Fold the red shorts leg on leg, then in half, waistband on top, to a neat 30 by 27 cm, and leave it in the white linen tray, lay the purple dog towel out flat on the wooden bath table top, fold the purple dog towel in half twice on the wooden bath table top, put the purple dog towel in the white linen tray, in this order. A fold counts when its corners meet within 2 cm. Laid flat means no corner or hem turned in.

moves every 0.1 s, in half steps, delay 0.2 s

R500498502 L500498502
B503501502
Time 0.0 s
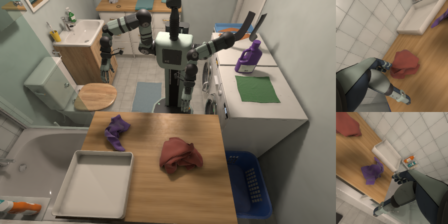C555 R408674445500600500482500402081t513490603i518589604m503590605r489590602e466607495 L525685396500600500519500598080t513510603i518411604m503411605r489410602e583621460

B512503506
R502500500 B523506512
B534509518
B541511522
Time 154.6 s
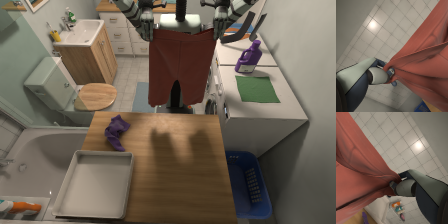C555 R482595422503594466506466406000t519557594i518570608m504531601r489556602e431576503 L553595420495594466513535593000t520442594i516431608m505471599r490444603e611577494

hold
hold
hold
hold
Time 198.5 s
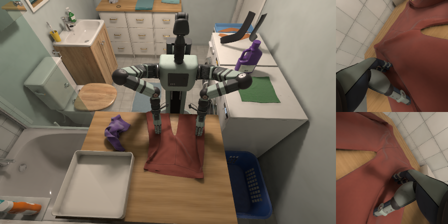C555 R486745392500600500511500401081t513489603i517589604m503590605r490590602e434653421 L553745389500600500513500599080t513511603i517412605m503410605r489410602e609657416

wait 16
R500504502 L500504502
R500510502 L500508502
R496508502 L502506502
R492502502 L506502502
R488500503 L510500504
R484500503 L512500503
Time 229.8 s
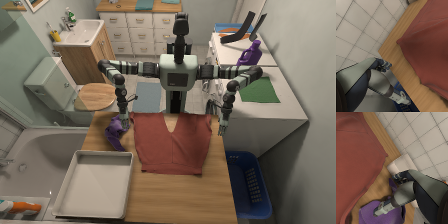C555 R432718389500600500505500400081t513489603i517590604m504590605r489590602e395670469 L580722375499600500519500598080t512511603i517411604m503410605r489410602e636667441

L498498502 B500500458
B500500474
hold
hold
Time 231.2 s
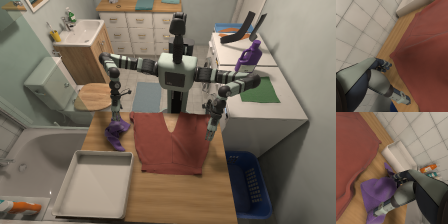C555 R420718401500600500493500400081t513489603i517590604m504590605r489590602e393670485 L564721368500600500531500595080t512510603i517411604m503410605r490410602e628666427

R530500507500476500500 L499488488493514497500t500495500i501504500m500511500r500506500
R535500510500472500500 L498486484491518498500t500496500i500503500m500505500r500506500
R540500511500468500500 L498486482491520498500m500505500r500505500
R541502511500466498500 L496488481491520498500t501488500i500507500
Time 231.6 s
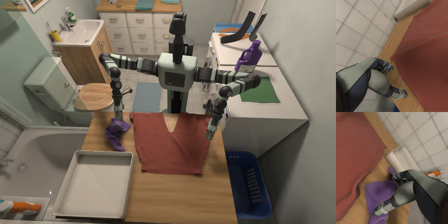C555 R426719402500600500508500400081t513489603i517590604m504590605r489590602e392670485 L564719365501600495540504592062t512498605i518424605m503422605r490421602e629667427

R540504511500466498500 L495490479489520498500t500499500i500501500m500501500
R540504513500468500500 L497492478489520498500m500501500
R540504513500468500500 L497492478491518498500
R540504513500466500500 L495494477491518496500
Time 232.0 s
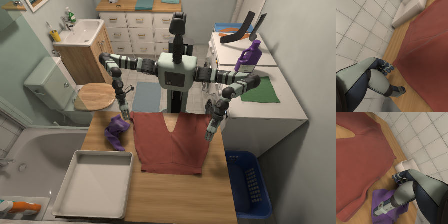C555 R434719405500600500533500406081t513489603i517590604m504590605r489590602e392671485 L563717360502599488554509584053t513492605i517428605m503425605r490425602e630669427

R538506514500466500500 L495496477489520496500
R538506514502468498500 L495496477489520498500
R538506514502468498500 L494496475491520498500
R538506514500466500500 L494498475491520498500
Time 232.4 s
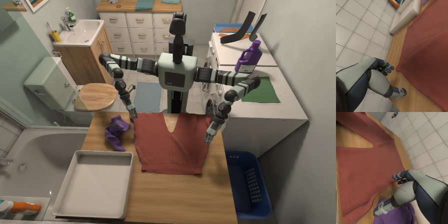C555 R443721407499600500556500417081t513489603i517590604m504590605r489590602e393670484 L562716354502598480566514574057t512496604i517426605m503425605r490425602e629669426

R538508514500466500500 L494498475489520498500
R536508514500468498500 L494500475489520498500
R536508514500468498500 L492500473491520496500
R537510516500466500500 L491500471490522494500
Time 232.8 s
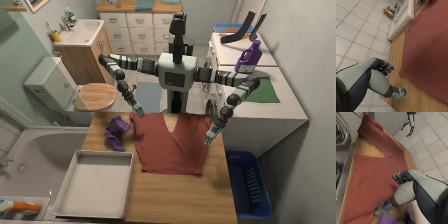C555 R451722410500600500575500434081t513489603i517590604m504590605r489590602e393668480 L561716348500596473577517562057t512496604i517426605m503425605r490425602e628669424

R539514518500466500500 L491502471488526491500
R543518519500468500500 L491508469487526489500
R544520521500468500500 L489512468488526491500
R540524522500466500500 L488514466488526491500
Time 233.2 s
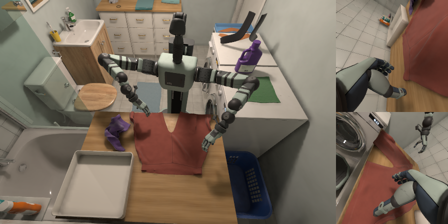C555 R460725413500600500589500455081t513489603i517590604m504590605r489590602e395665474 L559716341500594466587517545057t512496604i517426605m503425605r490425602e624668420

R537528520502466498500 L489516468487526489500
R531530518502468498500e511504459 L487520468487526489500
R524534513500468500500 L487520468487526489500
R514540509500476500500 L487522472487526489500
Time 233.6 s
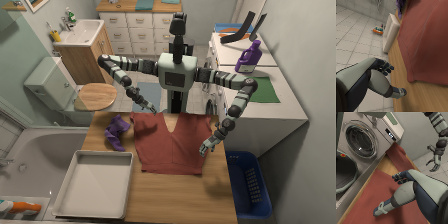C555 R469731417500600500598500480081t513489603i517590604m504590605r489590602e398664466 L556720333500590457596512525057t512496604i517426605m503425605r490425602e619667414

R505544505500484500500 L488524476487524489500
R501548504 L487524480488520491500
R500548502 L488522484488518491500
R498540502 L491520488490512492500
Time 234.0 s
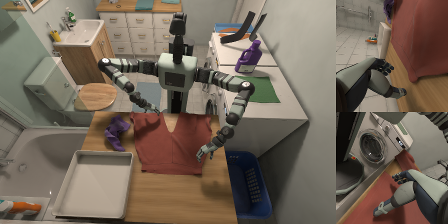C555 R471741418500600500600500496081t513489603i517590604m504590605r489590602e399666459 L554725326499586449600505506057t512496604i517426605m503425605r490425602e613667408

R498528502 L494514493493508495500
R500516502 L498506498
R499510504500500500500m499500501
hold
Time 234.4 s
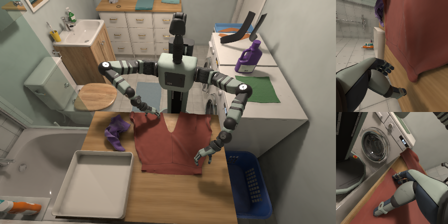C555 R472748418501600500600499496081t513489603i517590604m504590604r489590602e399668457 L552729323498583444600500497057t512496604i517426605m503425605r490425602e610668406

hold
Ri501499500m500500502
hold
R503508503
R509506504
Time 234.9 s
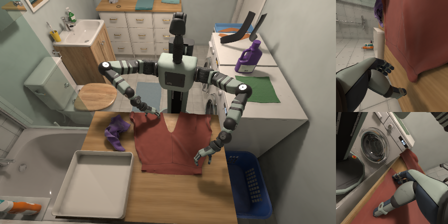C555 R472748418502600499600498496081t513489603i518589604m503590605r489590602e399669458 L552729323498583444600500497057t512496604i517426605m503425605r490425602e610668406

R515504505i500501500
R522504505t500502501
R526506504
R526506504
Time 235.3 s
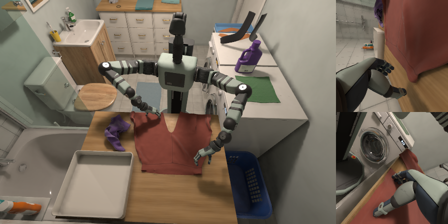C555 R473748418502600499600498496081t513489603i518589604m503589606r489590602e400669456 L552729323498583444600500497057t512496604i517426605m503425605r490425602e610668406

R524506505m500502500
R520506506m500503500
R513506505
hold
